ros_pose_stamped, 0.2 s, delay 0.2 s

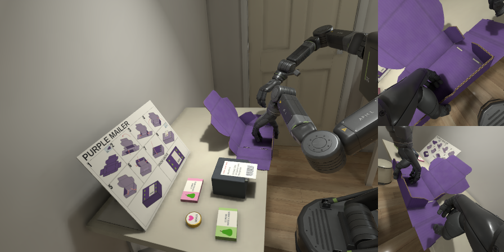R 444 -189 901, 6 22 -97, 79 58 18, 26, tips 15 26 125, 21 67 125, 4 67 125, -12 68 122, -28 70 109. L 433 49 845, -23 0 -97, -96 16 23, 54, tips 15 -12 124, 21 -81 125, 4 -80 125, -12 -75 122, -28 -77 109. Base. Camera 409 942 1382, 37 -81 -45, -93 -34 -14
right_pose: {position: {x: 0.4443, y: -0.1890, z: 0.9006}, orientation: {x: -0.442, y: -0.890, z: -0.114, w: 0.022}}
right_gripper: {position: 0.0256}
right_thumb: {thumb_x: 0.0152, thumb_y: 0.0264, thumb_z: 0.1246}
right_index: {index_x: 0.0210, index_y: 0.0668, index_z: 0.1250}
right_middle: {middle_x: 0.0039, middle_y: 0.0671, middle_z: 0.1252}
right_ring: {ring_x: -0.0122, ring_y: 0.0678, ring_z: 0.1217}
right_little: {little_x: -0.0281, little_y: 0.0700, little_z: 0.1091}
left_pose: {position: {x: 0.4330, y: 0.0486, z: 0.8448}, orientation: {x: 0.642, y: -0.758, z: -0.077, w: 0.088}}
left_gripper: {position: 0.0539}
left_thumb: {thumb_x: 0.0150, thumb_y: -0.0116, thumb_z: 0.1239}
left_index: {index_x: 0.0211, index_y: -0.0813, index_z: 0.1252}
left_middle: {middle_x: 0.0041, middle_y: -0.0798, middle_z: 0.1247}
left_ring: {ring_x: -0.0123, ring_y: -0.0750, ring_z: 0.1217}
left_little: {little_x: -0.0277, little_y: -0.0768, little_z: 0.1093}
base: {forward: 0.0000, left: 0.0000, turn_left: 0.000}

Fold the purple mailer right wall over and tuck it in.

right_pose: {position: {x: 0.4323, y: -0.2041, z: 0.8921}, orientation: {x: -0.329, y: -0.933, z: -0.148, w: -0.008}}
right_gripper: {position: 0.0255}
right_thumb: {thumb_x: 0.0154, thumb_y: 0.0269, thumb_z: 0.1238}
right_index: {index_x: 0.0210, index_y: 0.0669, index_z: 0.1250}
right_middle: {middle_x: 0.0038, middle_y: 0.0671, middle_z: 0.1252}
right_ring: {ring_x: -0.0122, ring_y: 0.0677, ring_z: 0.1217}
right_little: {little_x: -0.0280, little_y: 0.0698, little_z: 0.1091}
left_pose: {position: {x: 0.4299, y: 0.0495, z: 0.8386}, orientation: {x: 0.640, y: -0.758, z: -0.086, w: 0.092}}
left_gripper: {position: 0.0522}
left_thumb: {thumb_x: 0.0149, thumb_y: -0.0124, thumb_z: 0.1239}
left_index: {index_x: 0.0211, index_y: -0.0797, index_z: 0.1248}
left_middle: {middle_x: 0.0041, middle_y: -0.0800, middle_z: 0.1248}
left_ring: {ring_x: -0.0123, ring_y: -0.0749, ring_z: 0.1216}
left_little: {little_x: -0.0276, little_y: -0.0766, little_z: 0.1093}
